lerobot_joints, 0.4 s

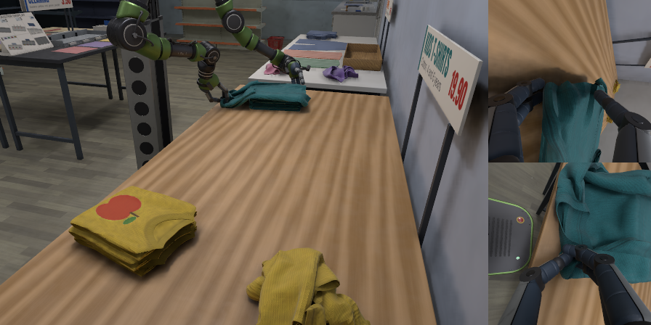R joints -46 -36 116 16 -78 23, 221 -43 30, 46 39 -80, 83 14 55, 0, tips 0 -2 143, 12 -2 144, -12 8 147. L joints 13 20 40 94 -92 51, 574 104 53, 28 -77 -57, 2 -59 81, 75, tips 0 46 146, 12 -45 147, -12 -46 147. Torso joints 727. Base. Camera 412 -1583 504, -5 89 -45, 100 6 0
{"right_j1.pos": -46.4, "right_j2.pos": -36.4, "right_j3.pos": 116.1, "right_j4.pos": 16.3, "right_j5.pos": -78.4, "right_j6.pos": 22.7, "right_grip.pos": 0, "right_thumb_x.pos": 0.0, "right_thumb_y.pos": -2.0, "right_thumb_z.pos": 143.5, "right_index_x.pos": 11.5, "right_index_y.pos": -1.7, "right_index_z.pos": 144.2, "right_middle_x.pos": -11.5, "right_middle_y.pos": 8.4, "right_middle_z.pos": 146.7, "left_j1.pos": 12.8, "left_j2.pos": 19.9, "left_j3.pos": 39.8, "left_j4.pos": 94.4, "left_j5.pos": -91.8, "left_j6.pos": 51.0, "left_grip.pos": 59, "left_thumb_x.pos": 0.0, "left_thumb_y.pos": 46.3, "left_thumb_z.pos": 146.0, "left_index_x.pos": 11.5, "left_index_y.pos": -45.1, "left_index_z.pos": 146.7, "left_middle_x.pos": -11.5, "left_middle_y.pos": -46.3, "left_middle_z.pos": 146.6, "t1.pos": 727.4, "forward.pos": 0.0, "left.pos": 0.0, "turn_left.pos": 0.0}

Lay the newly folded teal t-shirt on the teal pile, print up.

{"right_j1.pos": -46.4, "right_j2.pos": -36.4, "right_j3.pos": 116.1, "right_j4.pos": 16.3, "right_j5.pos": -78.4, "right_j6.pos": 22.7, "right_grip.pos": 0, "right_thumb_x.pos": 0.0, "right_thumb_y.pos": 26.8, "right_thumb_z.pos": 122.7, "right_index_x.pos": 11.5, "right_index_y.pos": -20.9, "right_index_z.pos": 132.2, "right_middle_x.pos": -11.5, "right_middle_y.pos": -20.1, "right_middle_z.pos": 131.2, "left_j1.pos": 13.5, "left_j2.pos": 20.2, "left_j3.pos": 39.7, "left_j4.pos": 94.2, "left_j5.pos": -92.4, "left_j6.pos": 51.3, "left_grip.pos": 54, "left_thumb_x.pos": 0.0, "left_thumb_y.pos": 42.3, "left_thumb_z.pos": 146.0, "left_index_x.pos": 11.5, "left_index_y.pos": -40.1, "left_index_z.pos": 146.7, "left_middle_x.pos": -11.5, "left_middle_y.pos": -45.1, "left_middle_z.pos": 146.6, "t1.pos": 727.4, "forward.pos": 0.0, "left.pos": 0.2, "turn_left.pos": 0.0}
